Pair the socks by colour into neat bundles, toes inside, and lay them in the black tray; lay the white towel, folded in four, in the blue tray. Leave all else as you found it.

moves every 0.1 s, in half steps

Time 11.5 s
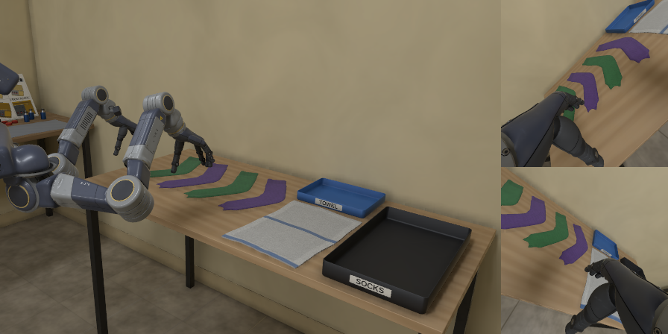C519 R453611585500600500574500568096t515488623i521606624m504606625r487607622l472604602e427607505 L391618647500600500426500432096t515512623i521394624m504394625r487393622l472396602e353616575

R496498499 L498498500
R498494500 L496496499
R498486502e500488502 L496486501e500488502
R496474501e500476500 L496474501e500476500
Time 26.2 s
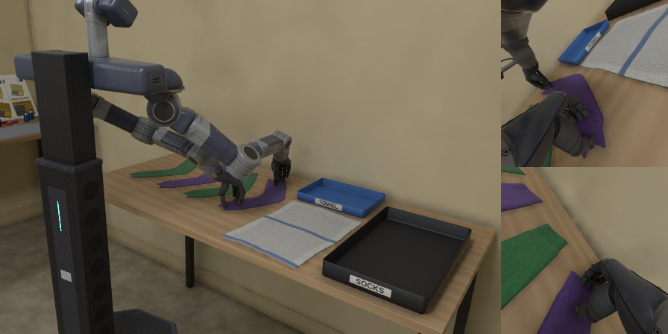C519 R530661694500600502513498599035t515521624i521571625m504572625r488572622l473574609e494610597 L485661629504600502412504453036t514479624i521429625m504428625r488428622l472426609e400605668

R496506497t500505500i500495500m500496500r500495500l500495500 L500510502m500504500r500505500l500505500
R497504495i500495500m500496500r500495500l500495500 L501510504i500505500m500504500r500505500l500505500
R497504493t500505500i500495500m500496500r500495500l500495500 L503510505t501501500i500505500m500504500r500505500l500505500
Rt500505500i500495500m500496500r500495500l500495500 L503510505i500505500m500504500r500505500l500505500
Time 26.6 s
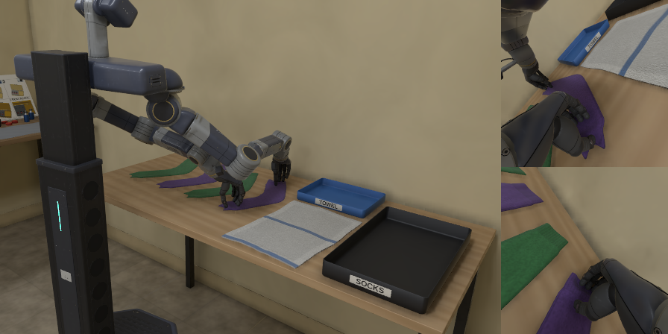C519 R530661693500600502513498599026t515525624i521566625m504567625r488565622l473568609e494611596 L486661629504600502412504453031t514480624i521435625m504433625r488435622l472432609e401605668

R497506495t500505500i500495500m500496500r500495500l500495500 L503510505i500505500m500504500r500505500l500505500
R497506493t500505500i500495500m500496500r500495500l500495500 L501510504i500505500m500504500r500505500l500505500
R497506493t500505500i500495500m500496500r500494500l500495500 L501510504t501499500i500505500m500504500r500505500l500505500
R497506493t500505500i500495500m500496500r500494500l500495500 L503510505i500506500m500504501r500505500l500505500
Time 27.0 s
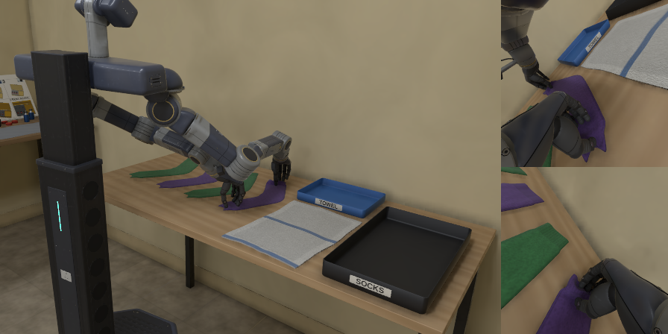C519 R529661692500600502513498599017t515529625i521560626m504562625r488559622l472562609e494611596 L487661630504600502412504453030t514484624i521440626m504438625r488441622l472438609e401605667

R497506493t500506500i500495500m500496500r500494500l500495500 L503510505i500506499m500504500r500505500l500505500
R497506493t500506500i500494500m500496500r500494500l500495500 L501510504i500506499m500505500r500505500l500505500
R497506493t500506500i500494500m500496501r500494500l500495500 L501508504i500506500m500505500r500505500l500505500
R497506493t500507499i500494499m500496500r500494500l500495500 L503508505m500505500r500506500l500505500
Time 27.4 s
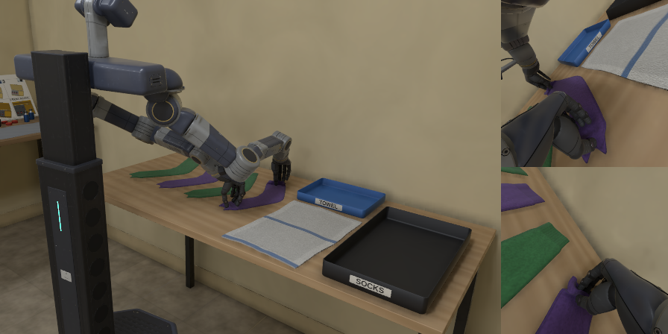C519 R529661691500600502513498599006t515535625i521554626m504557626r487552622l472555609e494612595 L488661630504600502412504453024t514485624i521447626m504443625r488447622l472444609e401604667

Rt500507499i500494499m500495500r500494500l500495500 Li500505500m500505500r500506500l501506500
R497506495t500507500i500494499m500494500l500494500 L502508502i500505499m500505500r500505500l501506500
R497504495t500502500 Lm500505500
R497498495i500498499m500495500 L499502504i500503499m500505500
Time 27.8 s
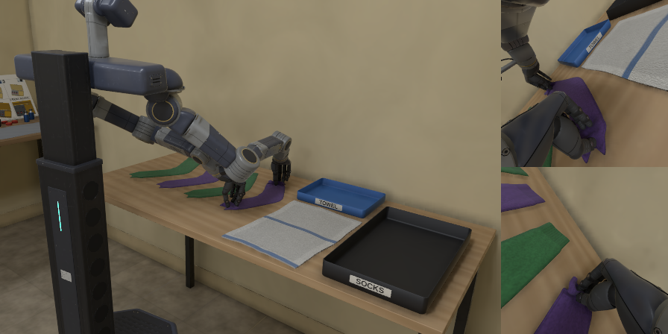C519 R529661690500600502513498599000t515537626i522551626m504552626r487547622l472549609e494612594 L489661631504600502412504453018t514484624i521452625m504449625r488452622l473451609e401604667

R497490495t500507498i499496499m500498499 L497492504500500500500m500505500
R494474497t501515495i499493497m500498498 L497474504t501487499i500503499m500501499
R492456498t501521493i499489496m500497497 L498456502500500500500t501481497i499507497m500503498
R492450498t502522492i499488495 L495450503500500502500t502477495i499509496m500504497
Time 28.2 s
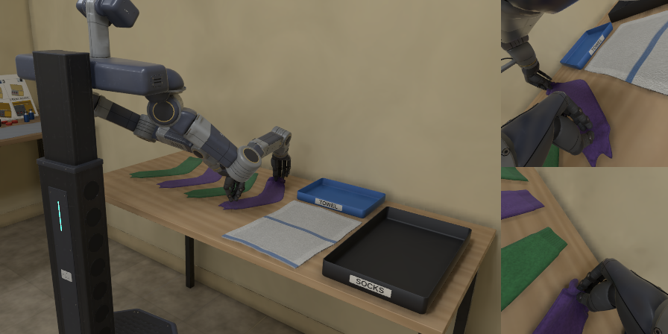C519 R529655690500600502513498599000t515539625i522552626m504551625r487547622l472549609e494611593 L489655631503600502412504453000t516469623i520457623m504453624r488453622l473451609e402603668

R493454497m500496498e515478497 L495452503t501483496m500505498
R496468497e513482498 L498468502498500502500t500498502i500496501m500500501
Li500493502m500494502r500497500l500497500
L498498500t500498502m500494502l500496500
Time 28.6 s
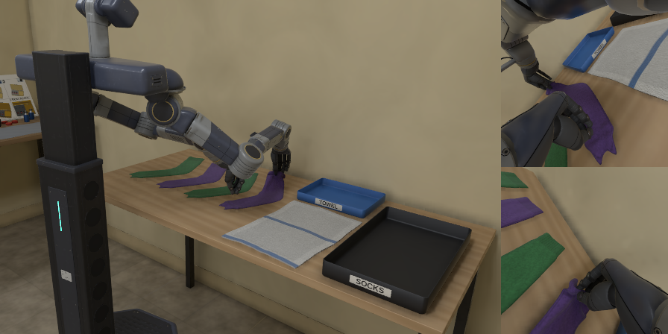C519 R528650689500600502513498599000t515540625i522552626m503551625r488547622l472549609e496608592 L489650632502600500412502453000t515466624i521452624m504452624r488451622l473450609e402601670

R498498500 Lt500495501r500497500
Lt500497500i500496501m500494501r500494500l500495500
Lt500507500i500487501m500489500r500488500l499489500
Lt500517500i500478500m500478501r500479500l500483500
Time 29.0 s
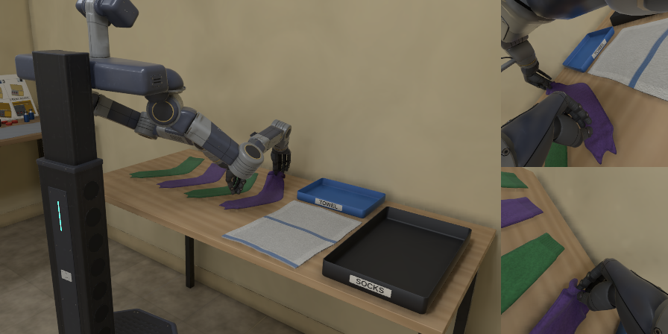C519 R528650689500600502513498599000t515540625i522552626m503551625r488547622l472549609e496608592 L489650632502600501412502453008t515466624i521443626m504443625r488442622l472441609e402601670

L496504497m500483500l500485500
L494508497i500488500m500487500r500489500l500490500
L493508497500500498500r500495500l500492500
L494508497m500498500
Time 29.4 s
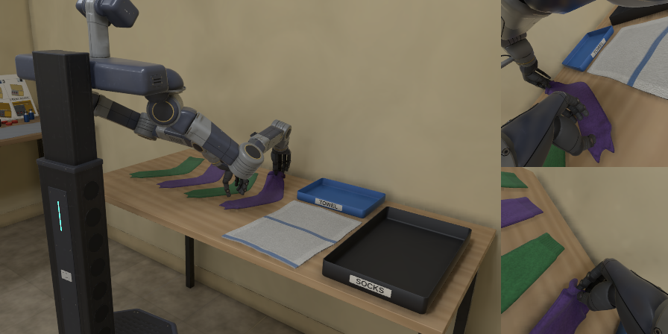C519 R528650689500600502513498599000t515540625i522552626m503551625r488547622l472549609e496608592 L488651631503600501412503453037t515479625i521427626m504427625r487427622l472426609e402601669

L494508497
L494508497502500498500
L494508497
L494508497
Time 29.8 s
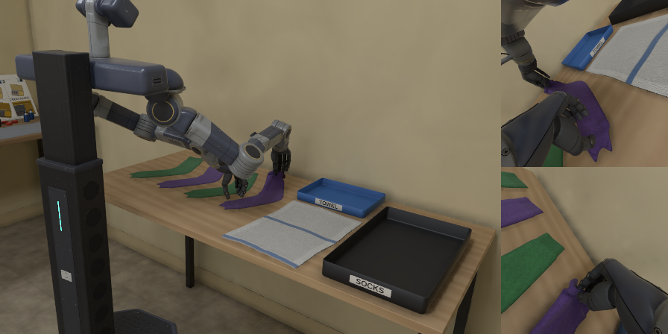C519 R528650689500600502513498599000t515540625i522552626m503551625r488547622l472549609e496608592 L488653631503600502412504453038t515480625i521427626m504427625r487426622l472424609e401603669

L494508497
L493508497
L493508497
L494508499
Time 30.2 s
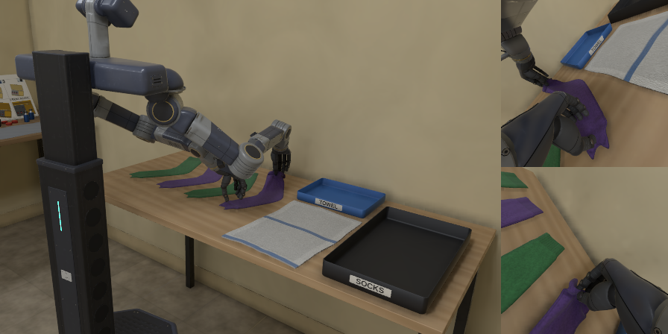C519 R528650689500600502513498599000t515540625i522552626m503551625r487547622l472549609e496608592 L487656630503600502412504453038t515480625i521427626m504427625r487426622l472424609e401604669

L496514499500500498500
L496520497
L494524497
L496524499
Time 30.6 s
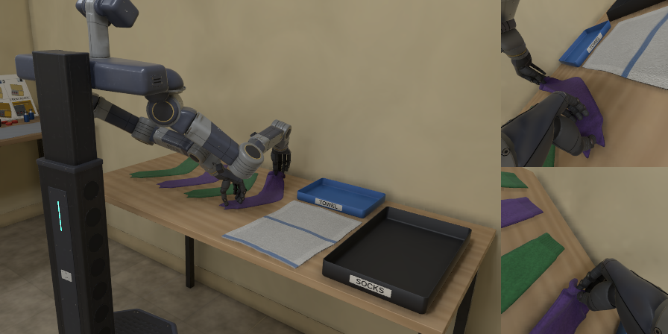C519 R528650689500600502513498599000t515540625i522552626m503551625r487547622l472549609e496608592 L486660630504600502412504453038t515480625i521427626m504427625r487426622l472424609e400606668

L498520500
L498512500t500497500i500503500m500502500r500502500l500501500
L498512502502498500500t501493500i500506500m500505500r500506500l500504500
Lt501494500i500506500m500505500
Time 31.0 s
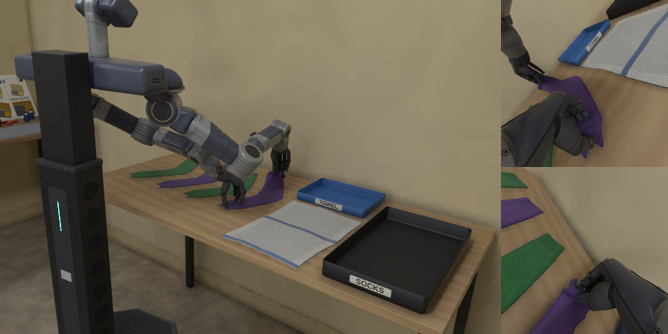C519 R528650689500600502513498599000t515540625i522552626m503551625r487547622l472549609e496608592 L486661630504600502412504453034t514479625i521431626m504430625r487430622l472427609e400606667

L500512502t501499500i500507500m500505500r500506500l500504500
L501512504i500507500m500505500r500506500l500505500
R498498500 L501512504i500507500m500505500r500506500l500505500
L501512504i500507500m500505500r500506500l500505500
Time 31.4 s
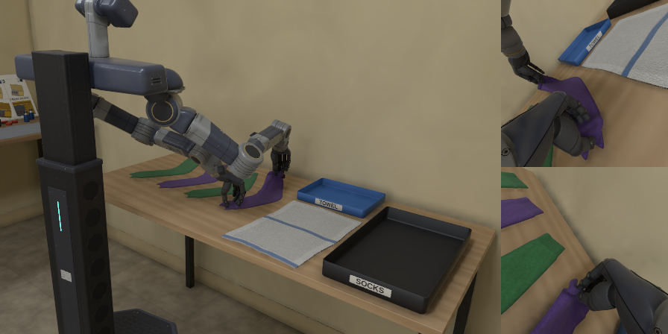C519 R528650689500600502513498599000t515540625i522552626m503551625r487547622l472549609e496608592 L487661630504600502412504452029t514481625i521438626m504436625r487437622l472432609e400606667

L501512504i500508499m500505500r500506500l500506500
L501512504i500508499m500505500r500506500l500506500
L501512504i500507500m500505500r500506500l500506500
L501512504i500506500m500505500r500506499l500506500
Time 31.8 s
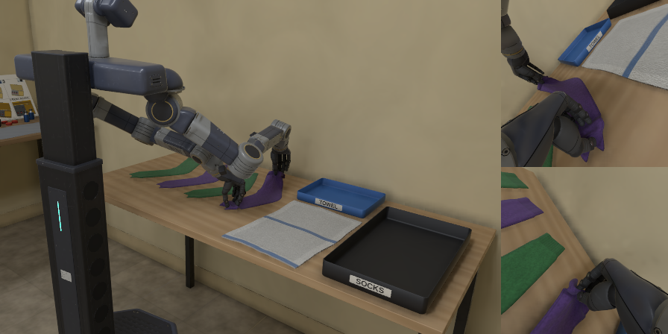C519 R528650689500600502513498599000t515540625i522552626m503551625r487547622l472549609e496608592 L488661631503600502412504452024t514483625i521447626m504442625r487444622l472439610e401605667

L501512504i500507499m500505500r500506499l500506500
L501512504i500506498m500505500r500506500l501506500
L501512504m500505500r500505500l501506500
L501512504m500505500r500504500l500506500
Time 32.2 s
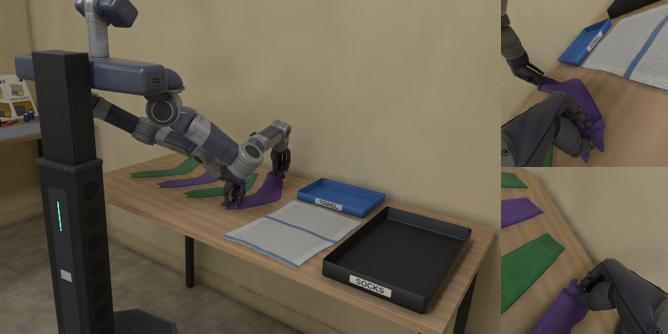C519 R528650689500600502513498599000t515540625i522552626m503551625r488547622l472549609e496608592 L489661631503600502412504452018t514483625i522453624m504448626r487451622l473447610e401605666

L501512504m500506500l500505500
L501510504t502489499i499499500m500501499
L499506504t502482498i499503499m500502499
L497498504500500498500t502476496i499506498m500502498
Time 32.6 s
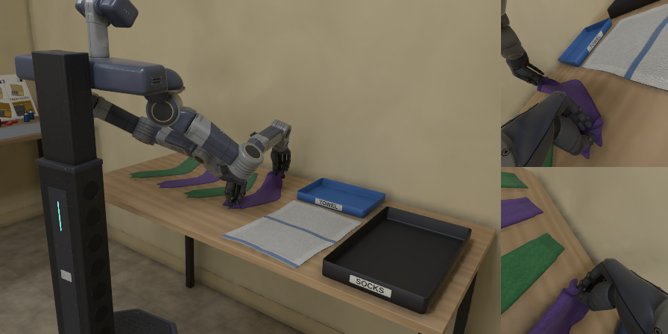C519 R528650689500600502513498599000t515540625i522552626m503551625r488547622l472549609e496608592 L490661632503600502412504452005t515473624i521454624m504452625r487453622l472451610e401605666

L497480506500500500500t502479495i499508496m500504498e502490511
L497460504t502484495i499508496m500505498e506480513
L496450501500500500500
L496450501500500502500m501505499
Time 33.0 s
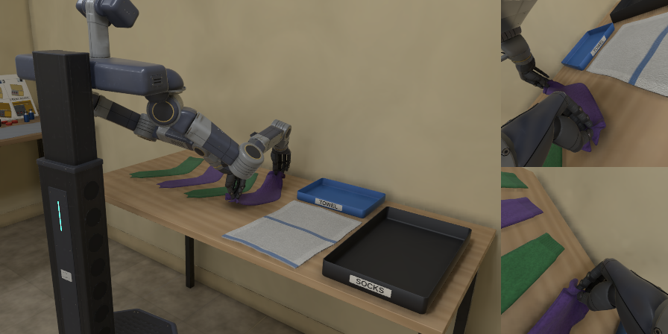C519 R528650689500600502513498599000t515540625i522552626m503551625r488547622l472549609e496608592 L490655632503600502412503452000t515468623i521453624m503453624r487453622l472451610e402602668

L497460504
L500472502
L498486502t501485496
hold
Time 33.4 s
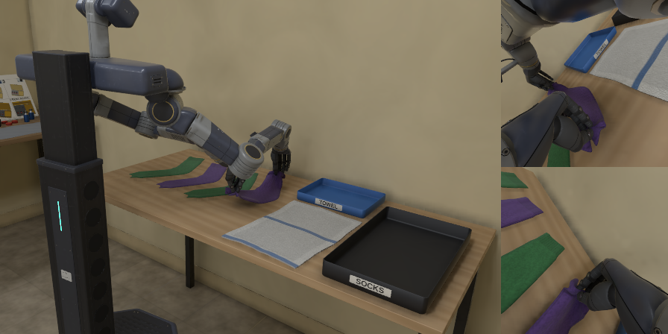C519 R528650689500600502513498599000t515540625i522552626m503551625r488547622l472549609e496608592 L490649633502600502412502452000t515468624i521453624m504454625r487453622l472451610e403600669

hold
L496498497
Lt502485495m500505497
L498498498498500500500
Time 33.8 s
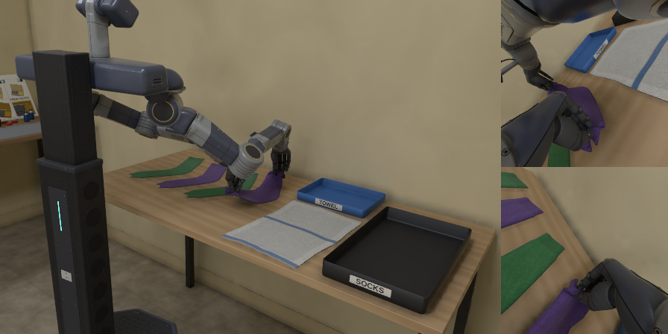C519 R528650689500600502513498599000t515540625i522552626m503551625r487547622l472549609e496608592 L489648633502600501412502452000t515467624i521453624m504454625r487453622l472451610e403600669

L498498500
hold
hold
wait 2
R493484503 L494486501
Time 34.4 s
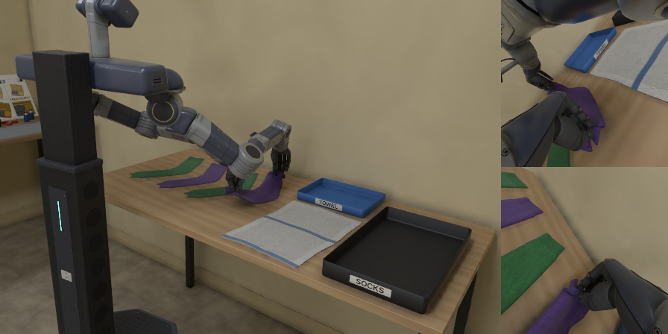C519 R528650689500600502513498599000t515540625i522552626m503551625r487547622l472549609e496608592 L490648633502600501412502452000t515467624i521453624m503454625r487453621l472451610e403600670

R489468506 L489470506
R483444513 L482446511
R476424518 L473428513e499474528
R471414521 L468422518
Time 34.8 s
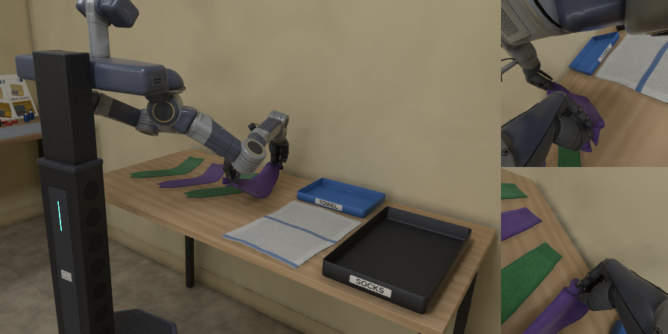C519 R525639692500600502513498599000t515540625i522552626m503551625r488547622l472549609e499604593 L486638635502600501412502452000t515467624i521453624m503454625r487453621l472451610e402597674

R464418526 L461424525
R452438538e516466532 L448442535500502502500
R438460547e511474539 L436462547
R426482557e501486547 L423484558500502500500e445514565
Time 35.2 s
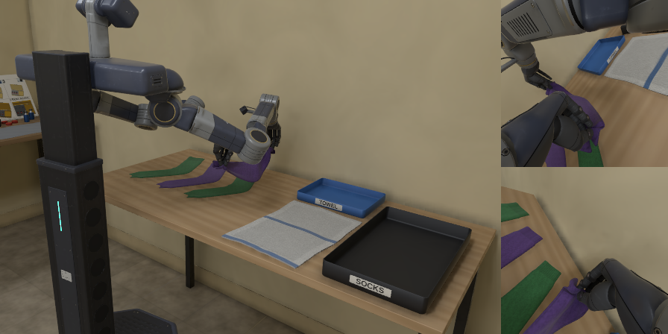C519 R516626700500600502513498599000t515540625i522552626m503551625r487547622l472549609e502597599 L476625643502600500412502453000t515467624i521453624m503454625r487453621l472451610e397595684

R419496562500502500500e496494554 L414498565e430520566
R414502563e491496557 L410504566502502502500e421526562
R414502563e488494563 L410504566502504502500e416528555
R416502563500502498500e485494566 L412504564e409526552
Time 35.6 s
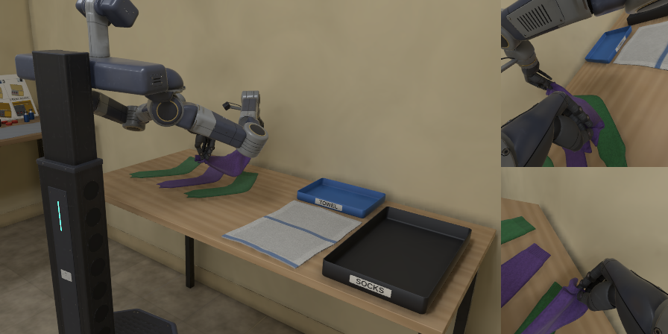C519 R498626714500600502514498599000t515540625i522552626m503551625r488547622l472549609e500595612 L457625657502600501411502455000t515467624i521453624m503454625r487453621l472451610e380601698

R419506562e481494566 L414508563500502502500e402526542
R424520555e476502559 L424520557500502502500e401528530
R434534546e474510548 L432534548500502500500e401532517
R444554536e472520537 L444552538e405538504
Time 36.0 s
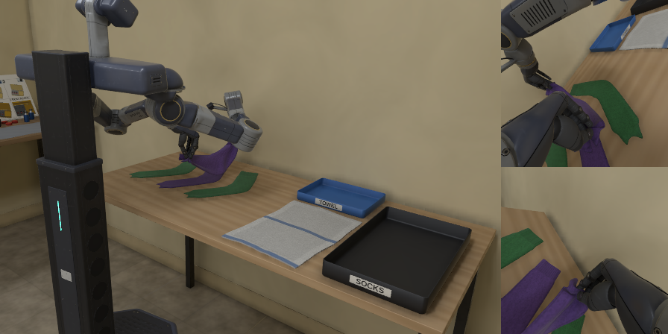C519 R482630726501600501515499599000t515540625i522552626m503551625r488547622l472549609e495595624 L440630670502600501410502456000t515467624i521453624m503454625r487453621l472451610e358607704

R451564531502502500500e472526529 L451566531e410538493
R456566528e470526527 L454568528e413534487
R456564526 L456564528e416528484
R456558526 L456558526e420520482
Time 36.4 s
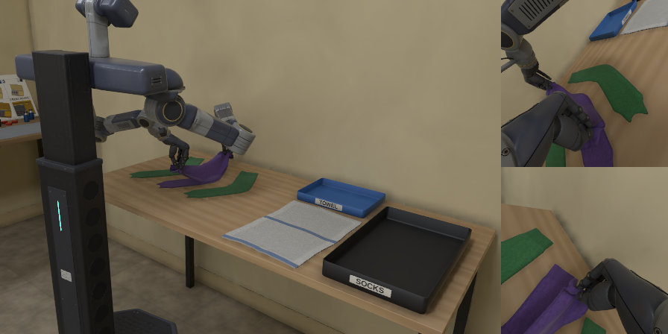C519 R472644733501600502516498599000t515540625i522552626m503551625r487547622l472549609e489601630 L430644677502600501410502456000t515467624i521453624m503454625r487453621l472451610e339615702

R458552528 L455554524e424512483
R465546524 L461548521
R472542517 L470544517
R484536511 L482540509
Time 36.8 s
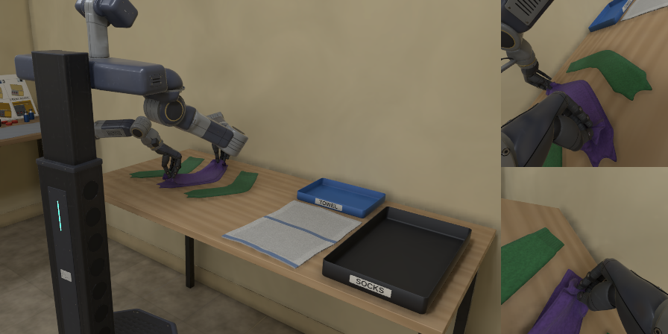C519 R464655738501600502515498599000t515540625i522552626m503551625r487547622l472549609e483604636 L422655681502600501410502456000t515467624i521453624m503454625r487453621l472451610e325617698

R493530505 L491534502
R498522500 L496524499
R498516498t502519493m501496498r500501500 L498514500i498509496m501504498
R500506502t501510496i498495498m501502500r499507500l498506501 L496506497t501491497i499501499m501496500r499494501l499495500
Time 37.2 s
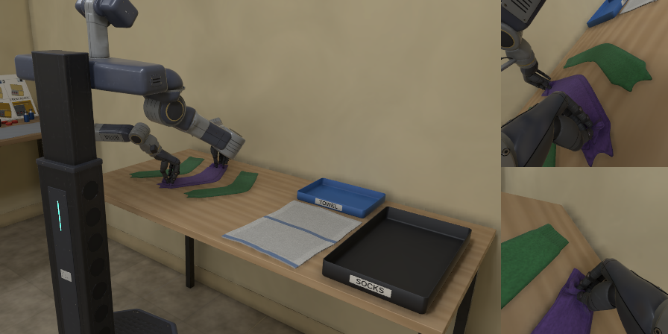C519 R463660739501600502515498599000t515540625i522552626m503551625r488547622l472549609e481606636 L421661682502600501410502456000t515467624i521453624m503454625r487453621l472451610e322618696

R501502504t500493499i499510500m500511500r499518501l498517501 L495502495t500503500i501483503m500486501r499483502l498486501
R501502504t500482500i499519499m500516500r500524500l500524500 L493502495t500512501i501476501m500476501r500473502l500475500
R503502505t501479500i499520499m500520500r500520500 L493502497t500515501i500478500m500479500r500481499
R503500505t500480500i499519499r501510499l501509499 L494502497t500514501i500480498m501483499r501490498
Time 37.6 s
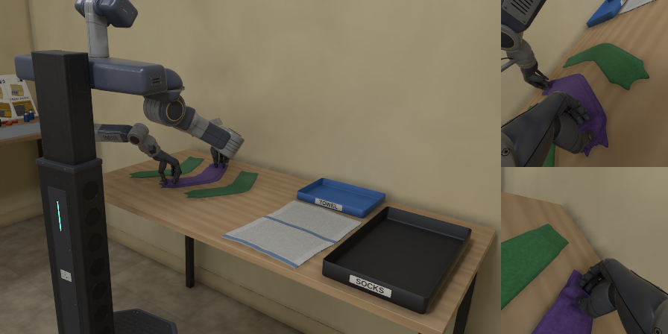C519 R464661740501600502515498599024t515528624i521567625m504566625r487569622l471571610e481606637 L420661681502600501410502456025t515475624i521434625m504434625r487430623l472429610e321618695

R501498504t500485499i500508499m500507500r501505499l501505499 L494500497t500509500i500485498m501486499r501497498l501495499
R499498504t500489499i500502500 L493500497t500507500i500489499m501488500r501498500
R499500504t500493500i501498501 L493500497i500494500
R499500504t500500501i500501501r500498500l501499500 L495500495t500497500i500495501m500495500
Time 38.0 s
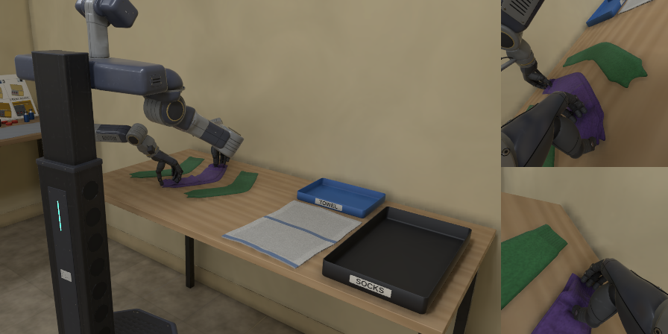C519 R464661742501600502515498599045t515514623i521575625m504573625r488574621l472575609e480605639 L419661681502600501410502456049t515484624i521420624m505420624r488426622l473424609e319618695

R501498504t501511500i500499500m500499500r500496500l500497500 L495500495t501487499i500503501m499502501
Rt500505501i500499500m500500501r499500500l500501500 Lt501480497i500509500m499506500
Rt500505500i500497500m500499500r500496500l500496500 Lt501481496i500511500m500507500
Rt500508499i500493499m500496499r500495500l500495500 Li500508500m500505500
